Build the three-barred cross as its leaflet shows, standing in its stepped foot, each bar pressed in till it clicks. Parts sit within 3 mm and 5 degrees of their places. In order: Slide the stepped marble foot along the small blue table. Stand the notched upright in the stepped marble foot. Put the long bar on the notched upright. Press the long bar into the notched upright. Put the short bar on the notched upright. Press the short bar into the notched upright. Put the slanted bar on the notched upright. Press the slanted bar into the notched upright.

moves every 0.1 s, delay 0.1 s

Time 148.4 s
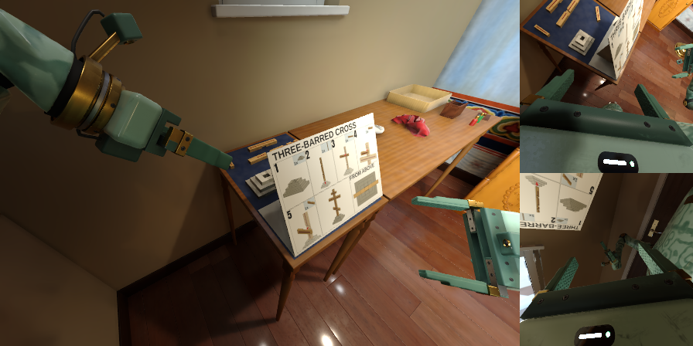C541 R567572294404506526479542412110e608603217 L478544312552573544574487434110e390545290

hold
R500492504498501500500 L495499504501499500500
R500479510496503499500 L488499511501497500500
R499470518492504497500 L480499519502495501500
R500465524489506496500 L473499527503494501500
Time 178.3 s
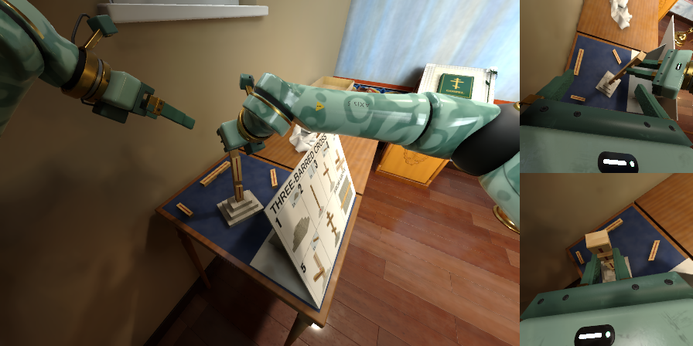C541 R483566352460570559583500556023e575532301 L455545344543571556584492446110e385554284

R500501499
hold
hold
R500500499499500500523 L499505506504494503500
R501499498 L498510512507488506500
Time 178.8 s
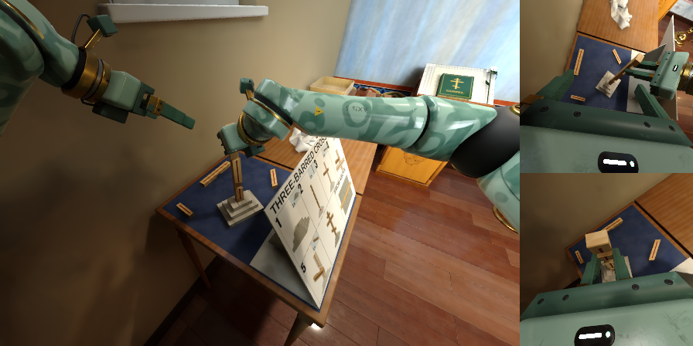C541 R483567352460570559583500556023e575532302 L455545344543571556584492446110e385554284

R504492493 L498517518509486507500
R509483487500501501500 L498523523509486506500
R516475481499501503500 L498531527510486505500
R522469479497502505500 L499536530510486504500
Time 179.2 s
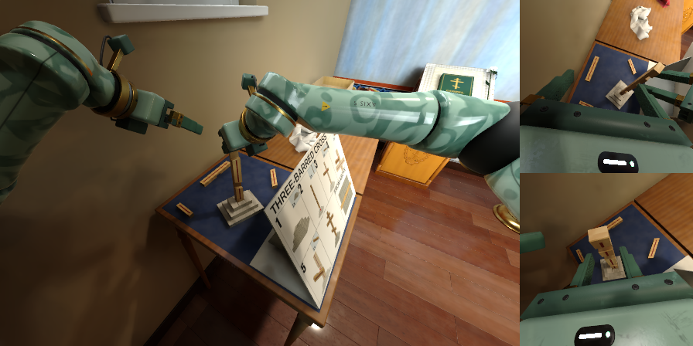C541 R485564349460570559583501555046e578530301 L454553352524567570593506463110e388558286

R528465479495503509500 L501540529510487503500
R531464480493505513500 L502541527510488501500
R534466481492505514500 L502543524509490498500
R535469482492504513500 L502545521509492496500
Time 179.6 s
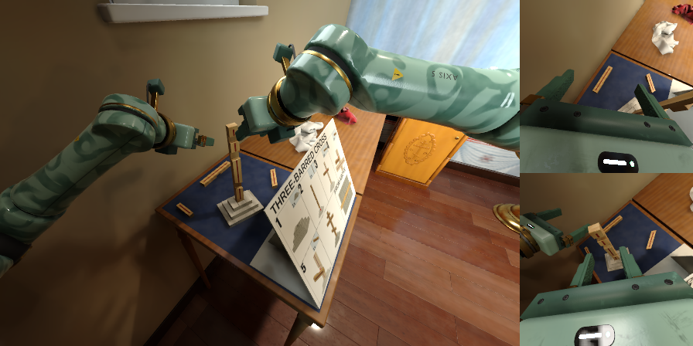C541 R496550340454568557585515551046e591526295 L454569364507556582598513482110e395571286

R534473485494504511500e534506481 L503546517509495493500
R533477487495503509500e530507481 L505547512508498489500
R529483489496502507500 L505544506506502487500
R524487491497502505500 L505540501505506485500
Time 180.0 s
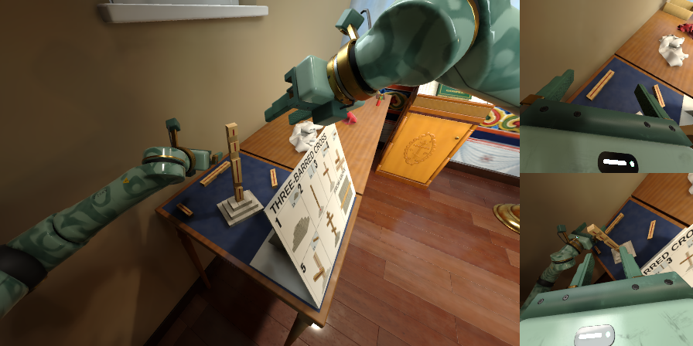C541 R511538334446565553583534544046e606528287 L456589372506546589600504492110e397583280

R514493495 L503533497504509485500
R504497498 L502527494502511486460
L499522494500513488460
L498518496499515490465
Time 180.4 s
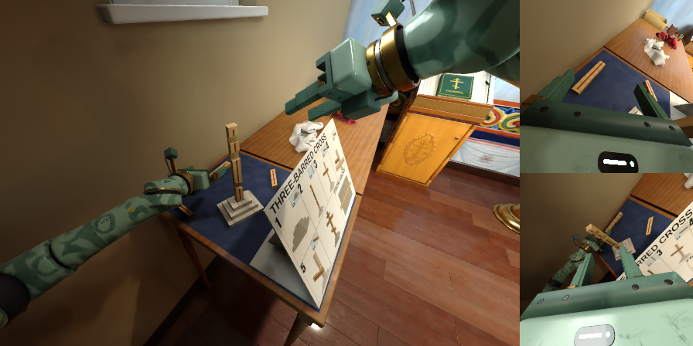C541 R517535331444564553582539541046e612529283 L458604371525538589597483480093e392587272

L495514502498517496500
L491512510497517502500
L486510519497514508500
L485510525497510512500
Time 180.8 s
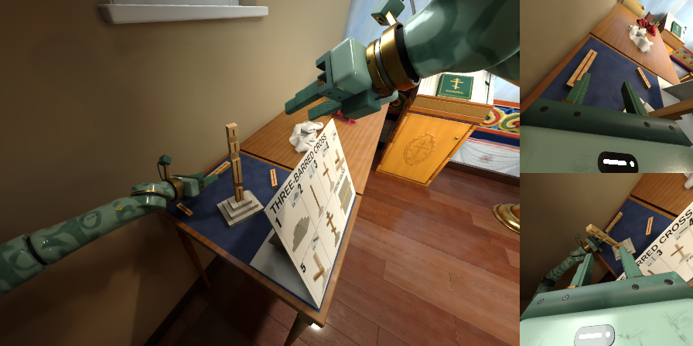C541 R517535331444564553582539541046e612529283 L456611372548539579588476459058e386577273

L486511528498507515500
L488512528498506516500
L491513524499504514500
L494513519500501511500
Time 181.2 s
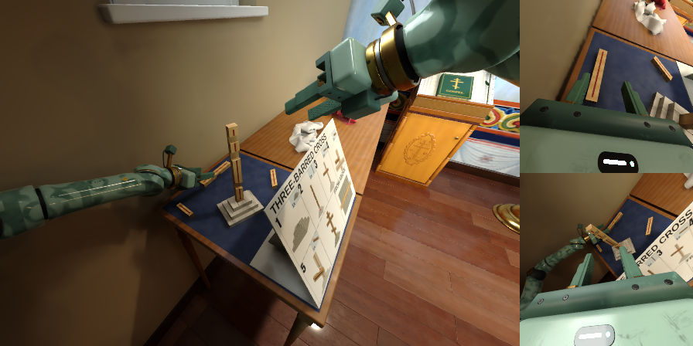C541 R517535331444564553583539541046e612529283 L451617384548551571585492448058e391557289

L498511509499500506500
L499506503
hold
L500501499
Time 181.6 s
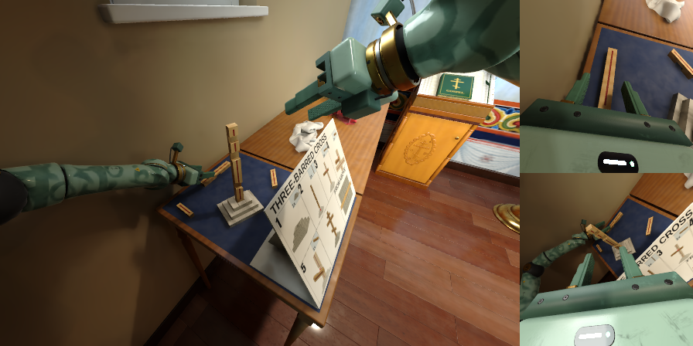C541 R517535331444564553583539541046e612529283 L449622389544556570585500447058e398552295

hold
hold
L500500500
hold
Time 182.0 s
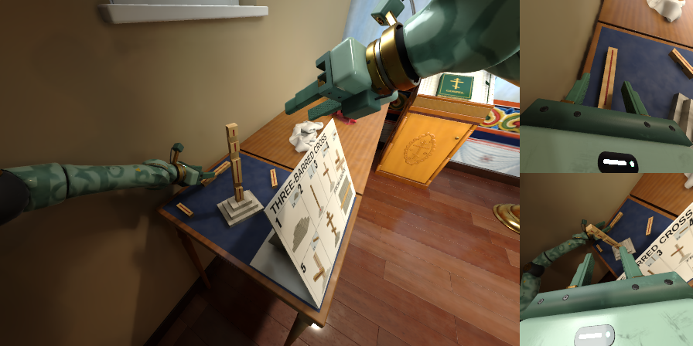C541 R517535331444564553582539541046e612529283 L449622389544556570585500447058e398552295

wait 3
L500499499
hold
L500499499
hold
hold
L503506500
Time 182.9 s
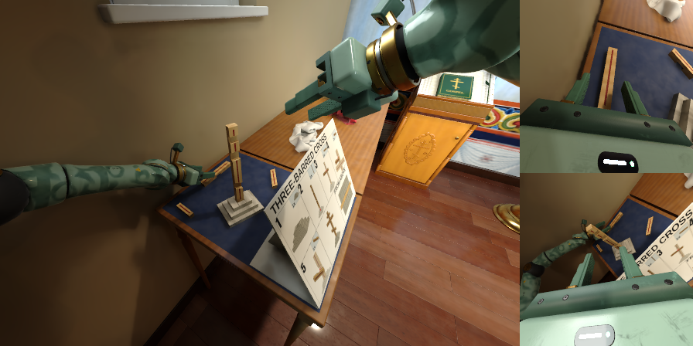C541 R517535331444564553582539541046e612529283 L449622389544556570585500447058e398552295

L505513502500501500500
L506515502499501500500
L506513502
L504510501
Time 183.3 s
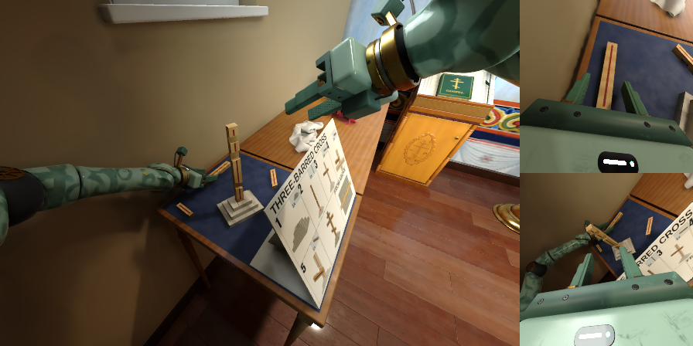C541 R517535331444564553582539541046e612529283 L452627390545557569584499446058e402554297

L502507501
L502503501
hold
hold
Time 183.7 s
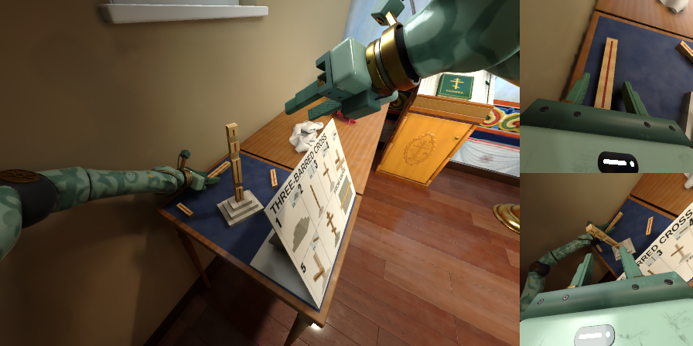C541 R517535331444564553582539541046e612529283 L453630390545557569584499446058e405556298

L500500499500500500460
L500500499500500500460
L500499499500500500460
L500499499500500500490
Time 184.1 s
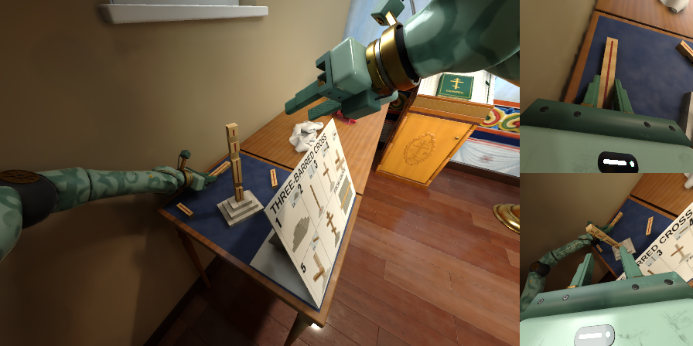C541 R517535331444564553582539541046e612529283 L453630390544557569584499446023e405556298

L499499500500500500490
L499499500500500500490
hold
hold
